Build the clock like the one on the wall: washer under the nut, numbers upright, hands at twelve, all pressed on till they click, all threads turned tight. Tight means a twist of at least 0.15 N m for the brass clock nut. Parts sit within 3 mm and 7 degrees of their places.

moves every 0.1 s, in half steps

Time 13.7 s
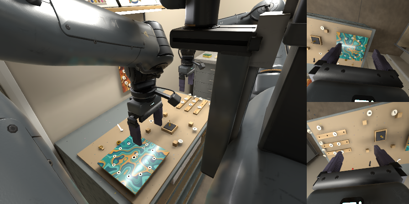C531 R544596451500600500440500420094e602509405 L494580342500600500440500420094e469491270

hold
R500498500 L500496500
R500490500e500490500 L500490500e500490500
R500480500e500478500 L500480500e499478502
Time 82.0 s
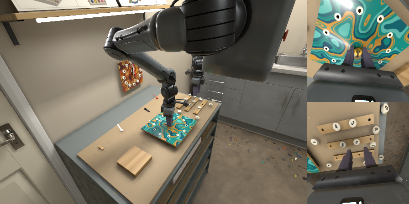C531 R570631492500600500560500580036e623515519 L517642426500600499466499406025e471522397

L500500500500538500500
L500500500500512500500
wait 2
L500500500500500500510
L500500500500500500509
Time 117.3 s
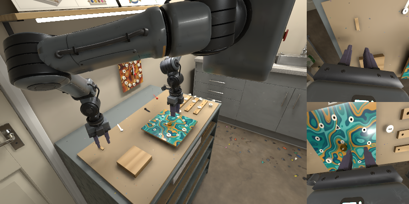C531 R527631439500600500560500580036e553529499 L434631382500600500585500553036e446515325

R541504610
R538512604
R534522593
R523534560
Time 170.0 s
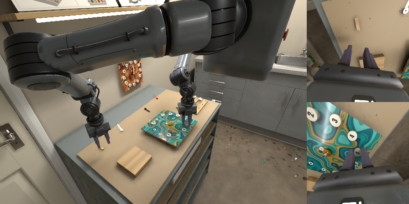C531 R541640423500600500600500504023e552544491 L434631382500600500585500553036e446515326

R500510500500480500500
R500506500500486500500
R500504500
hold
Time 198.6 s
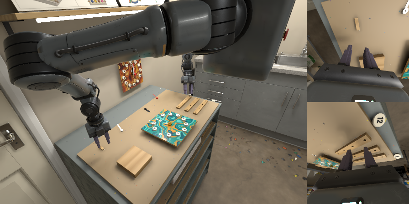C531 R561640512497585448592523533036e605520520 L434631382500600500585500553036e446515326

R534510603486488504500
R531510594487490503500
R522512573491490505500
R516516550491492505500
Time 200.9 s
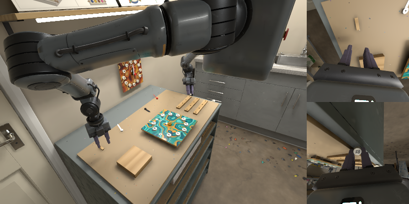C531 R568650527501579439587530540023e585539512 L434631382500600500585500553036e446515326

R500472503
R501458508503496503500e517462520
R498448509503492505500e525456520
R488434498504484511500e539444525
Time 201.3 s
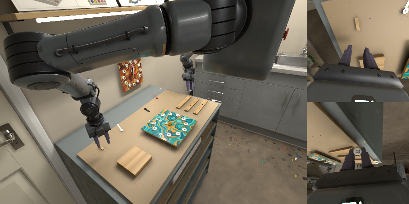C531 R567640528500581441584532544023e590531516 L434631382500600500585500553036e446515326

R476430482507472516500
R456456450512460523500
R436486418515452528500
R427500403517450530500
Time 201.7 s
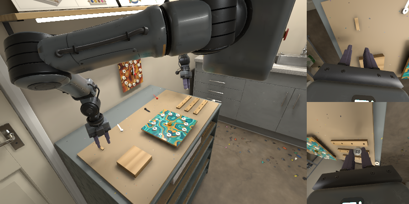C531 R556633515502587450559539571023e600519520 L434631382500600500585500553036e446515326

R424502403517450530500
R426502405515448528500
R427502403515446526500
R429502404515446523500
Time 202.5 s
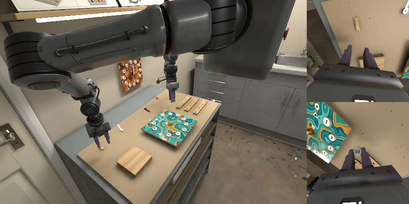C531 R524633474501597476471523593023e578518516 L434631382500600500585500553036e446515326

R427502406518444513500
R427500406518442510500
R427500406516442508500
R429500407516442508500
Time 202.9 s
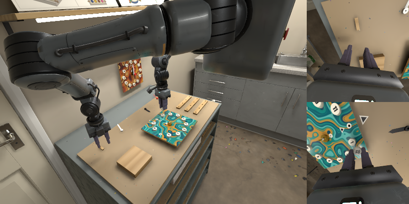C531 R508633453501599489433509573023e553519503 L434631382500600500585500553036e446515326

R434502414518444507500
R453514440515452504500
R474524468510464503500
R491524490506480502500
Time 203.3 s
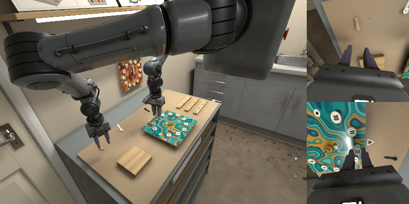C531 R499637442500600500412500548023e537520486 L434631382500600500585500553036e446515326

R497516497
R500508500
hold
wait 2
R500502500
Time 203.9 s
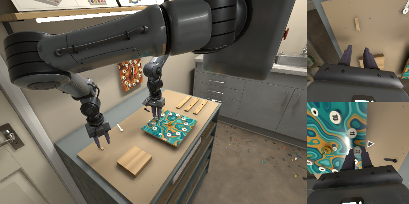C531 R499639441500600500412500547023e536522485 L434631382500600500585500553036e446515326

R500506500501498498500
R500508500501492498500
R500510500500484500500e503514500
R500510500500480500500e504516501
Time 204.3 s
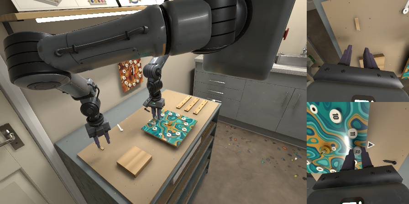C531 R499640441500600500409500542023e536523484 L434631382500600500585500553036e446515326

R500510500500482500500
R498508499500488500500
R500504500
hold
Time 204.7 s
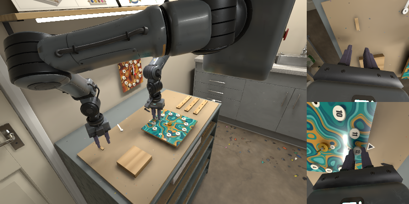C531 R499641441500600500406500533023e536524483 L434631382500600500585500553036e446515326

hold
R500504500500500500510
R500504500500500500508
hold
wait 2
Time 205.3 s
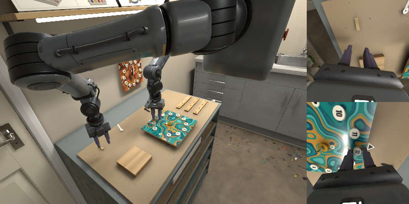C531 R498642442500600500406500533031e536524484 L434631382500600500585500553036e446515326

hold
R500492497
R498482493
R496482492
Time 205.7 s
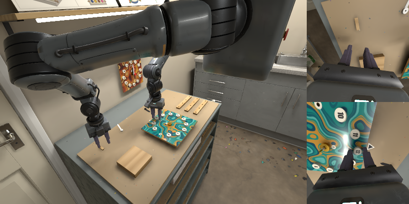C531 R498639441500600500406500533031e536523484 L434631382500600500585500553036e446515326

hold
hold
R500500500500502500481
hold
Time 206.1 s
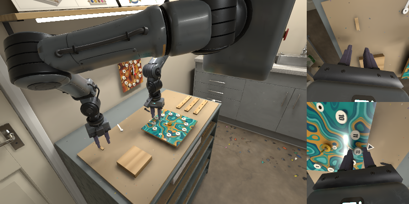C531 R498639440500600500406500534031e536523483 L434631382500600500585500553036e446515326

hold
hold
hold
hold
R502502501
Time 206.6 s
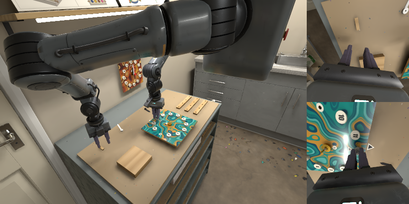C531 R498639440500600500406500534012e536523483 L434631382500600500585500553036e446515326

R500510500
R500520500
R500524500
R500530500
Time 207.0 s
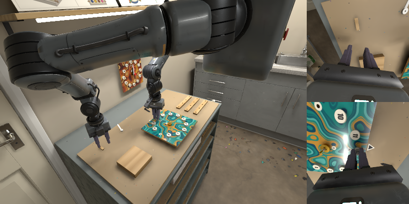C531 R498640440500600500406500534012e536524483 L434631382500600500585500553036e446515326

R500532500500500500500
hold
R500500497
hold
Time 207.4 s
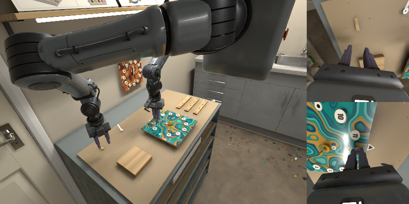C531 R498640440501600500406501533012e536523483 L434632382500600500585500553036e446515326

hold
hold
hold
R500494500
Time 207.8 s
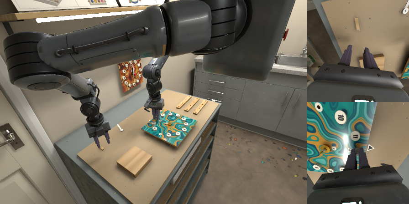C531 R498640440500600500406500534012e536524483 L434631382500600500585500553036e446515326

R502482501498502499524
R511464506498508496500
R526456516499514492500
R559470536499524486500
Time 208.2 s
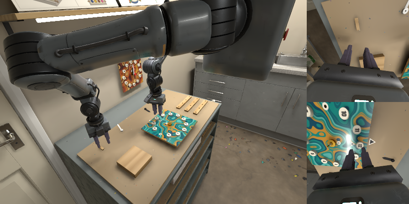C531 R502633442505600499409505541030e537520487 L434631382500600500585500553036e446515326

R592492555500530482500
R610506568502532478500
R611512569502534478500
R610512568501534480500
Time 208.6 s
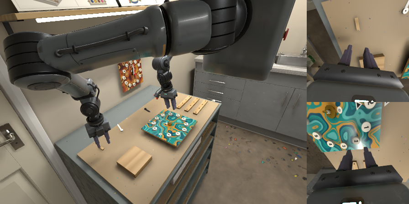C531 R526634457519598497424517563036e549520500 L434631382500600500585500553036e446515326

R610512568501532480500
R611512566502532478500e581514549
R611512566501532477500e588520544
R611510566501532477500e585508539
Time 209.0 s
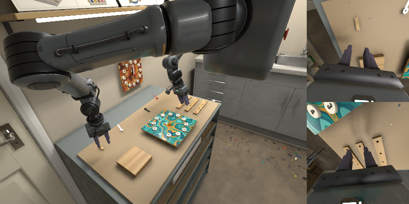C531 R550636472533594491445527579036e568522511 L434631382500600500585500553036e446515326

R608510567502534478500
R607510565501534480500
R608512567501532480500
R608512567502532478500
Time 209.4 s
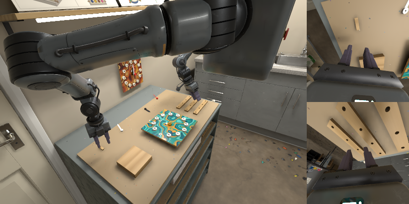C531 R574639486544588482472533590036e586522517 L434631382500600500585500553036e446515326

R608510564502532478500
R605510564501532480500
R601510560503530481500e566510502
R580514541503524484500
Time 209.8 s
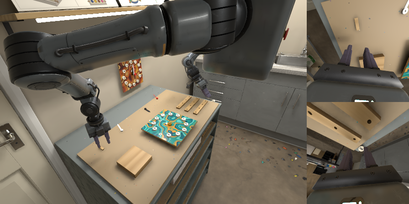C531 R597641499551581472499534594036e601523519 L434631382500600500585500553036e446515326

R556516520503518487500
R526512509
R507504504500502497500
hold
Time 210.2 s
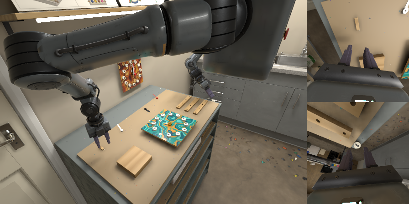C531 R602643501553579469506533594036e603525519 L434631382500600500585500553036e446515326

hold
hold
hold
R509518492
R519532487502500501500
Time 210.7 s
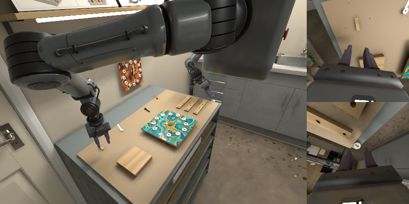C531 R603644501553579469506533594036e603526518 L434631382500600500585500553036e446515326

R523534485
R518526491e514524493
R509514495e512518495
Re507506498
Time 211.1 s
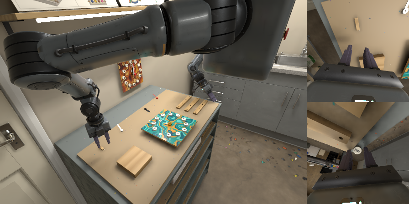C531 R607650498553579469506533594036e605531517 L434631382500600500585500553036e446515326

hold
R500500500500500500464
hold
hold
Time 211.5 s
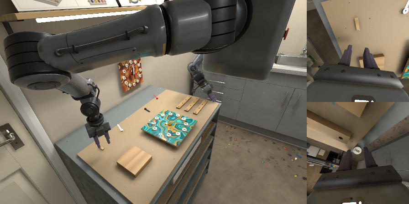C531 R607650498553579469506533594035e606531517 L434631382500600500585500553036e446515326

hold
hold
hold
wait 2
R502488501
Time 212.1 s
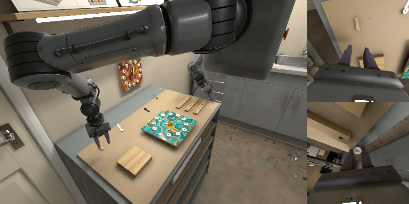C531 R607650498553579469506533594023e605531517 L434631382500600500585500553036e446515326

R500474503
R496458505499498502500
R491444505499496502500
R485430506499494504500
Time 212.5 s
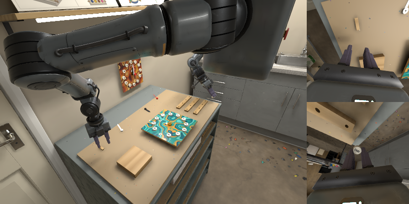C531 R605639499552580470503533594023e610525518 L434631382500600500585500553036e446515326

R476424501498492506500
R454438477495484509500
R431460448495476512500
R417482428496470515500
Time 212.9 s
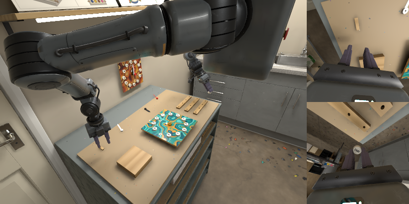C531 R594627492550583476487535593023e611519520 L434631382500600500585500553036e446515326

R410496417496468517500e425512500
R410502415496468517500e413514495
R410502415496468517500
R410502415494470516500
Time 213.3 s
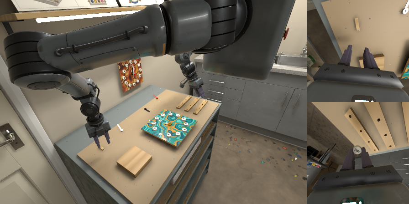C531 R574627474543589485460534585023e593522519 L434631382500600500585500553036e446515326

R408504416494470516500e393506476
R408502416496468517500e385498467
R408500416496468517500e394506459
R410502415496468517500e403514451
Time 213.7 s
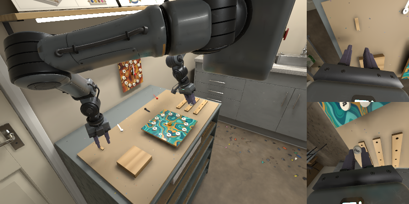C531 R553628455535593492437530572023e569524511 L434631382500600500585500553036e446515326

R410502415496468517500
R407502415496468517500
R407502415496468517500
R407500415496470517500
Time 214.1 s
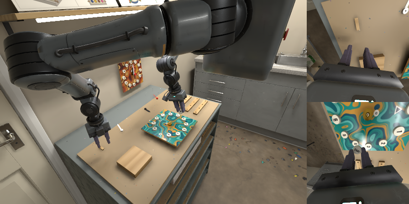C531 R533628436524597496418522553023e549527497 L434631382500600500585500553036e446515326

R407500415496470517500
R408500416496468517500
R410502415496466517500
R413510417497464519500
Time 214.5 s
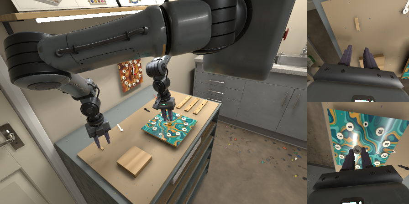C531 R513629417512599498405512530023e535527480 L434631382500600500585500553036e446515326

R421520426499464520500
R449534455500466518500e481518448
R476544482501470514500
R493536499502482507500
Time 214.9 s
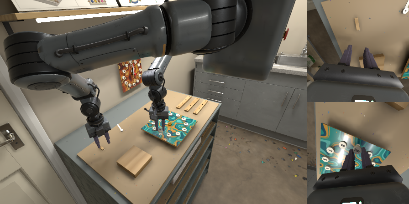C531 R503636409501600500400501506023e529530467 L434631382500600500585500553036e446515326

R497522500
hold
R502502501
R502500501
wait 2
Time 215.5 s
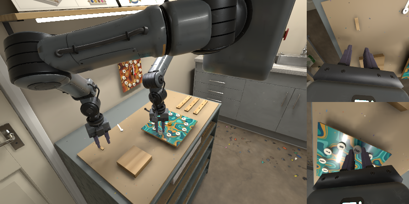C531 R503638409501600500400501505023e529532466 L434631382500600500585500553036e446515326

R502502501500500503500
R500506503
R499508502500490500500
R498510499500482500500
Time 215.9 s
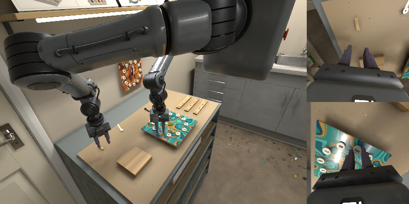C531 R503639409500600500400500500023e529532466 L434631382500600500585500553036e446515326

R498512499500478500500
R499512502500480500500
R499506502500488500500
hold
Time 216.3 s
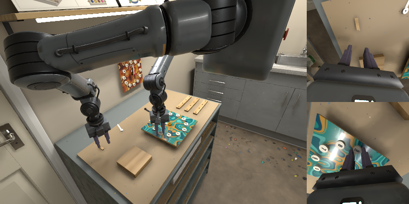C531 R502641409500600500401500489023e529531465 L434631382500600500585500553036e446515326

hold
R500504500500500500510
R500504500500500500508
hold
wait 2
